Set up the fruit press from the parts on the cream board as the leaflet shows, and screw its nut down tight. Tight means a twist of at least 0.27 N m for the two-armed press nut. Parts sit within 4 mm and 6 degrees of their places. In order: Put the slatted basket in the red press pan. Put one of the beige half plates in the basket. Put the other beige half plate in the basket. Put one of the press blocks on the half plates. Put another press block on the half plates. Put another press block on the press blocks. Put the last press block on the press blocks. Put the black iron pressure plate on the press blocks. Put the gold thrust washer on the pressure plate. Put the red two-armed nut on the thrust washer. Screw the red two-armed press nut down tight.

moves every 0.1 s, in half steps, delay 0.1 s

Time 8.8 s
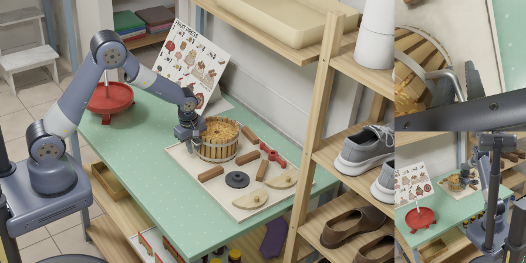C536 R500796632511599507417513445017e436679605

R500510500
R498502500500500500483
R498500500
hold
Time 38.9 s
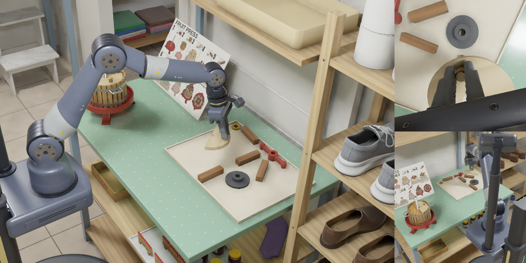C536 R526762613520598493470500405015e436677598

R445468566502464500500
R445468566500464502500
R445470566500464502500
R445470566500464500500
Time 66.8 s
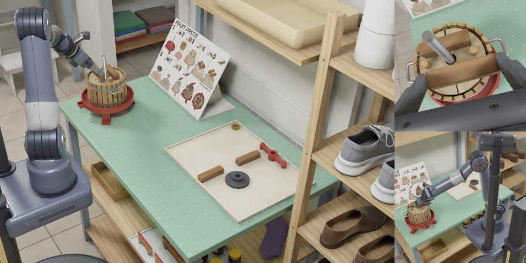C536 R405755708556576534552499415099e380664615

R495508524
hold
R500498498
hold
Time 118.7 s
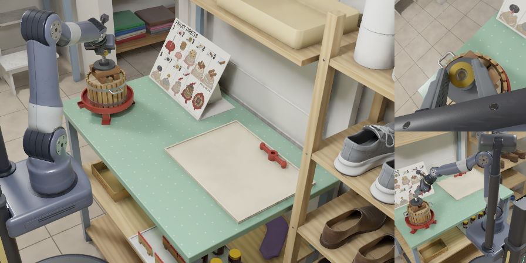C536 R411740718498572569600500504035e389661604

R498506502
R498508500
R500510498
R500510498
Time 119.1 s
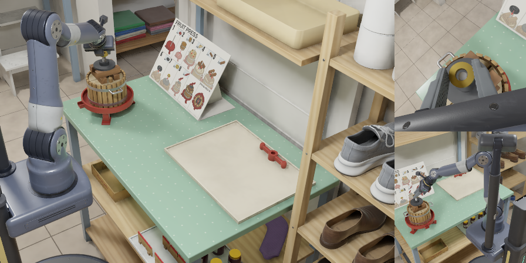C536 R410742719499571570600498504035e389661605

R500510496
R500510498
R500510498
R500510498
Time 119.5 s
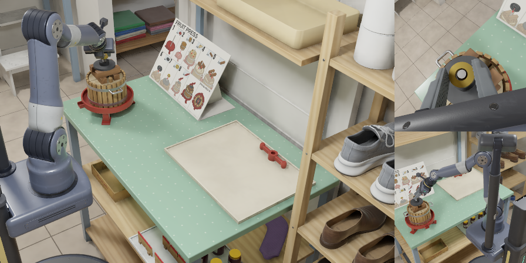C536 R410745719499571570600498504035e389662606

R500510498
R500510498
R500510498
R500510498
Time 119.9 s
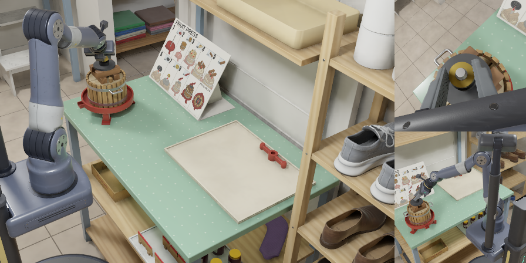C536 R410747719499571570600498504035e390662608

R500508498
hold
hold
R500500498500500500513
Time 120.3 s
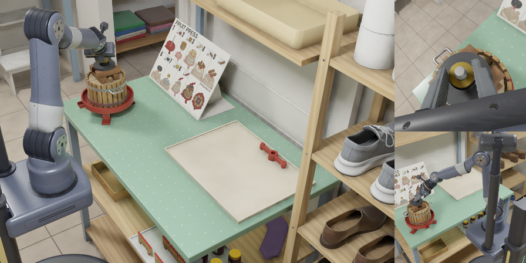C536 R410749719499571570600498504035e390662608

hold
hold
hold
R501490490
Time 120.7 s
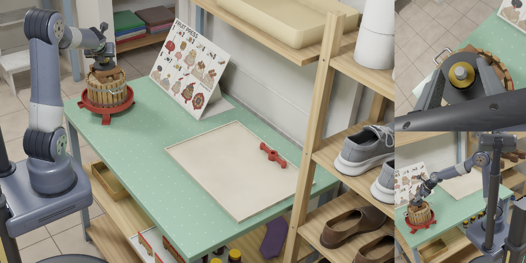C536 R410749719499571570600498504048e390662608

R503476474
R511464457500504500500
R527460440500508500500
R550466431500514500500
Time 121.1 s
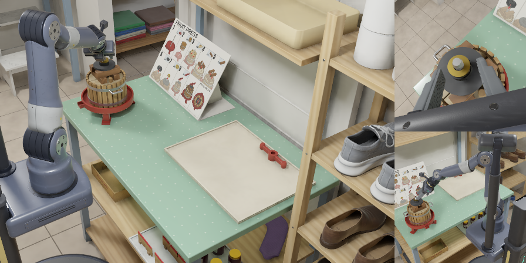C536 R412743712500571570600498502048e388661602

R570480429500524500500
R583494435500530500500
R587506443500534500500
R586514449500536500500
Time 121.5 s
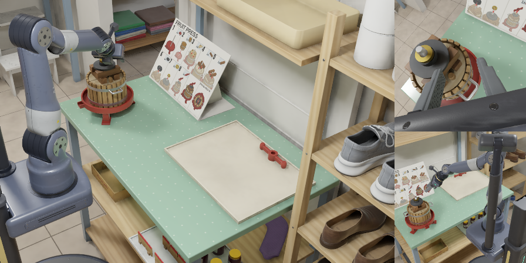C536 R427740698513571569599498483048e385659591

R585518455500536500500
R587520455498538500508
R589522457498538500500
R589526459500536500500
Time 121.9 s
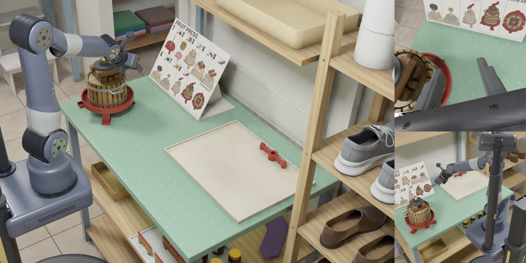C536 R448744687533572561589499454056e387659591

R589528459500536500500
R589530459500538500500
R589530461500538500500
R589530461500536500500
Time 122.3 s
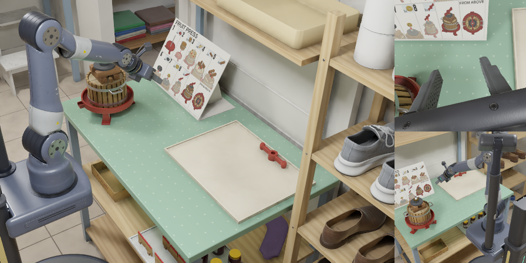C536 R465750679547572552575499434056e391660595

R591532461500536500500
R591534461502536500500
R590534463502536500500
R590534463500538500500
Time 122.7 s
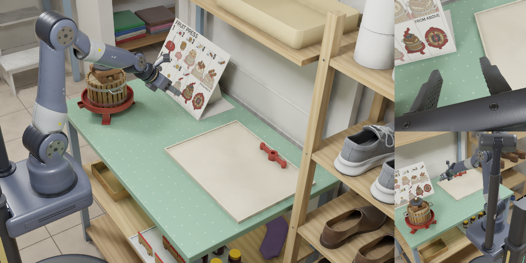C536 R484757671558572538555500416056e400662602

R590536463500538500500
R588536463500536500500
R589536461500536500500
R588536463500536498500
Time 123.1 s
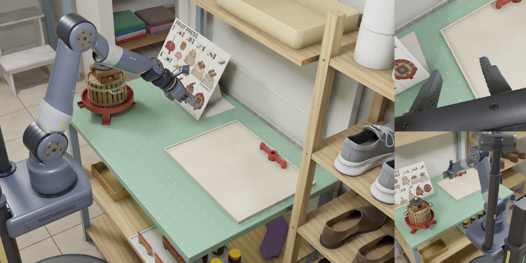C536 R504765663566572520530499405056e413667610

R588538463500536498500
R588538463500536500500
R588538465500536500500
R588538463500536500500
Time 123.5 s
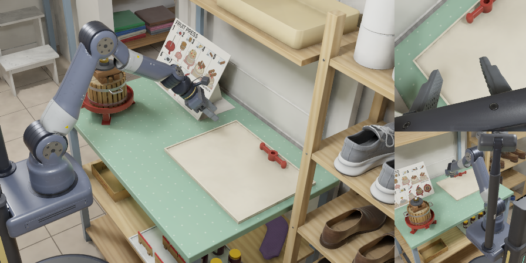C536 R523773655569572501503499400056e427676616

R588540463502538500500
R590540463502538498500
R588538463500536498500
R588538463500532500500
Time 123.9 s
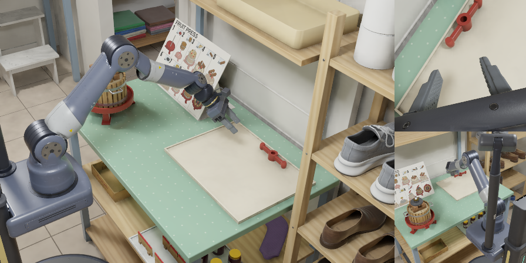C536 R543782648567572482475500403056e441690621

R586536465500526500500
R576532470500520498500
R557524478500510498500
R534514488500504498500
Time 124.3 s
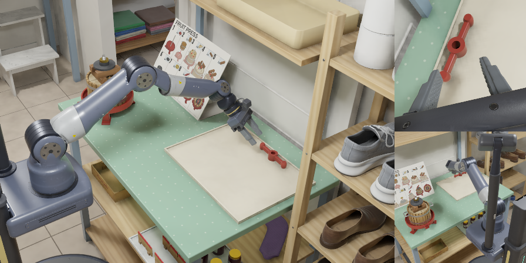C536 R561790641562572470457500410056e455709623

R515506496
R502500498
hold
hold
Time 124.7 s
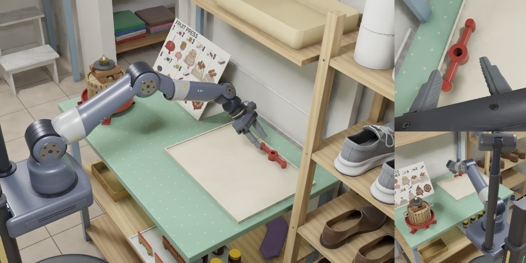C536 R564791640562572470457500410056e458714622

hold
hold
R498498502
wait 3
R509508493
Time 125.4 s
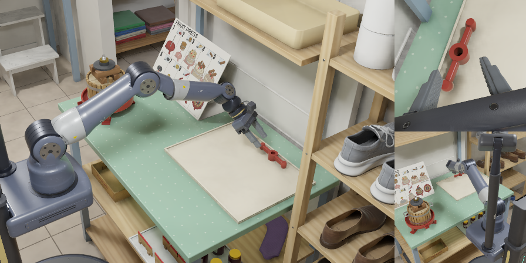C536 R564791640563572470457500410056e458714623

R521520488
R530530483
R534534484
R532532485
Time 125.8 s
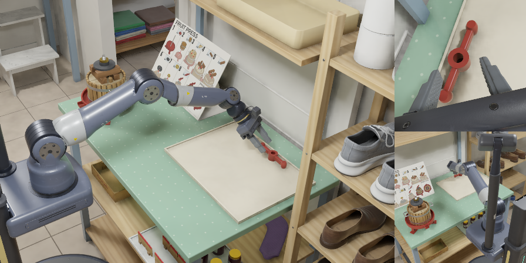C536 R569796638562572470457500410056e461720622

R526526487
R517518488
R511514491
R506508497
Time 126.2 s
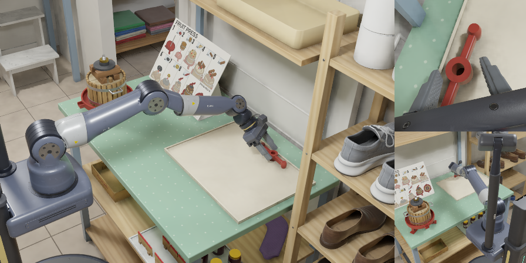C536 R575802635562572470457500410056e465730621

R502502498500500500460
R500500498500500500460
R500500498500500500460
R500500498500500500460
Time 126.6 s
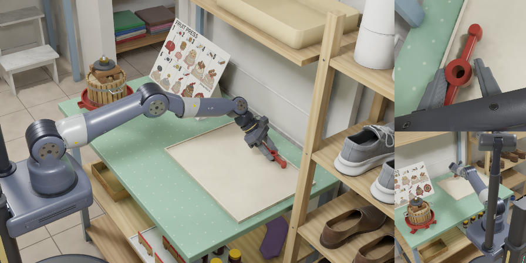C536 R576803635562572470457500410035e465733620

R498500498
hold
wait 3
R498480498
R494458499
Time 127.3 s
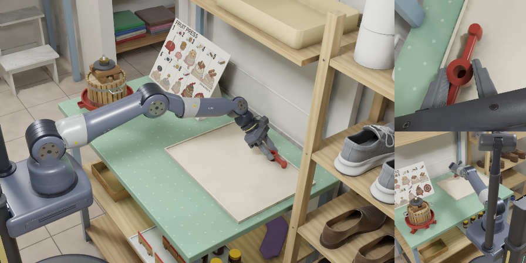C536 R576803635562572470457500410035e465733620

R485430510500494498500
R472418521500488498500
R456416535500480500500
R441426544500474500500
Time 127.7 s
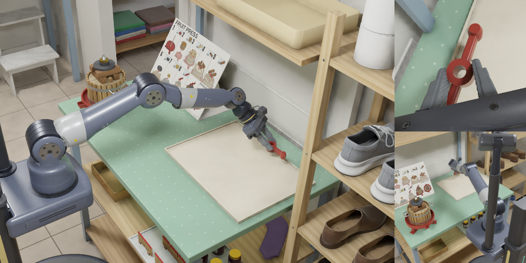C536 R573791637564572473461500408035e462720620

R437438547500468500500
R437450545500466500500
R437458545500466500500
R433458545500464500500
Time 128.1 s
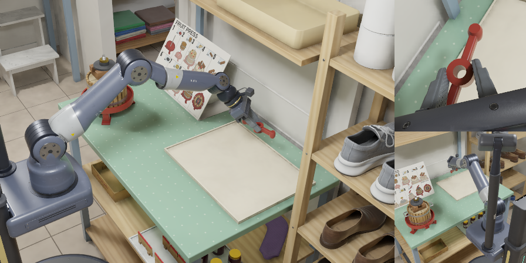C536 R558776649569572491486500401035e448695619

R431462545500464500500
R431464545500466500500
R429466545500466500500
R427464546500464500500
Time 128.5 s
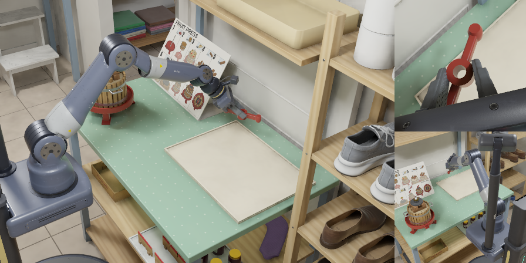C536 R545770657569572507510500400035e439686617

R427466544500464500500
R425468544500464500500
R421468544500466500500
R421468544498466500500
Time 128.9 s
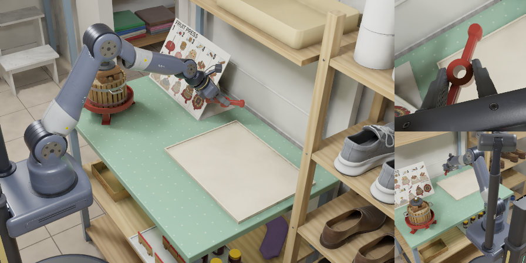C536 R528763668565572526537500407035e428676614

R419468544500464500500
R419468542500464500500
R417468541500464500500
R415470543500464500500
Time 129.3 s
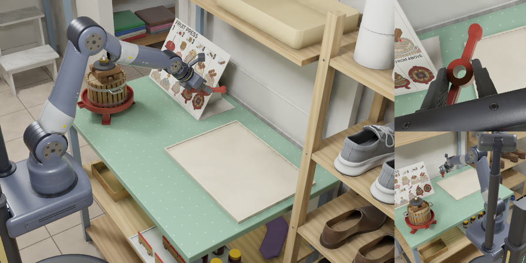C536 R510756677556572541560500420035e418670610

R413470543500464500500
R413470541500464500500
R411470543500462500500
R409470541500464500500
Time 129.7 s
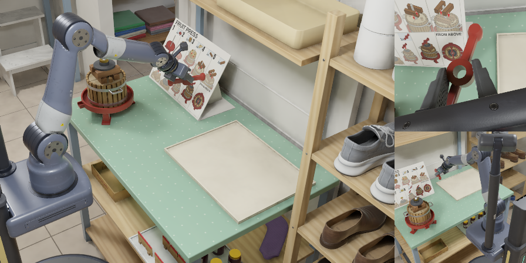C536 R489749687541572556581499442035e407665606

R407472540502464500500
R407472540502464502500
R407472538500464502500
R405474538500462500500
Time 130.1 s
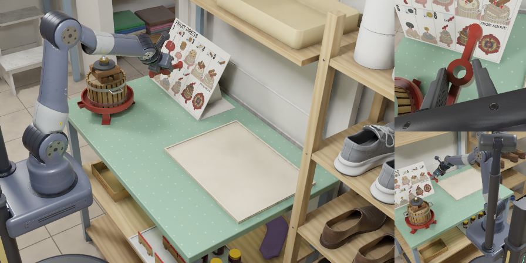C536 R471744695526572564593500462035e402663604

R401476540500462500500
R399478539500464500500
R399478537502464500500
R399482537502464502500
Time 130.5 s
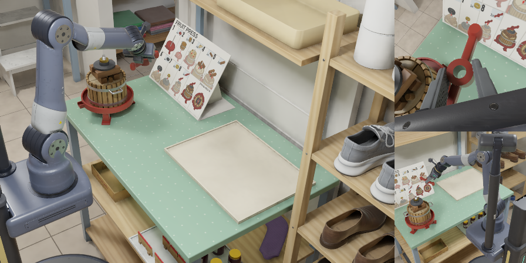C536 R450740703508572568599499489035e397662603

R397484539500464502500
R397488537500464500500
R399494537502470500500
R404500536502476502500
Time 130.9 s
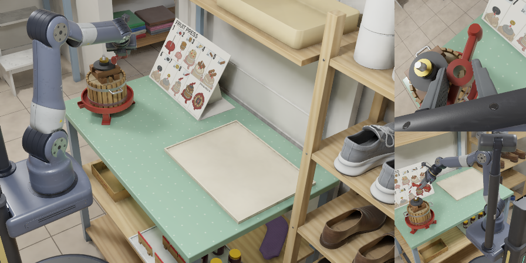C536 R427737711490573568599499516035e394662604

R423502528500486502500
R448502519500494500500
R475500509
R494500501
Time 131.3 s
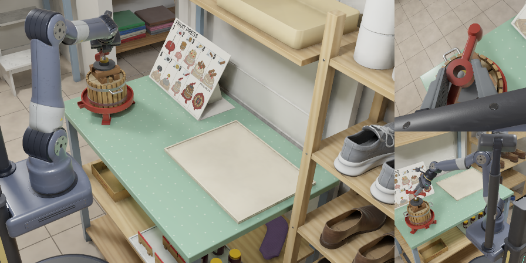C536 R411738718482572567596499527035e391662606

R500498498
hold
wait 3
R502496496
hold
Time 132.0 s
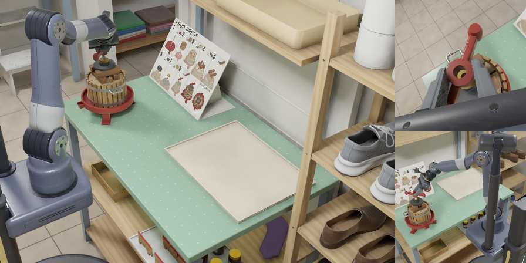C536 R410738718482572567596500527035e391662607

hold
hold
R502500498502498502500
R502504496504498502500
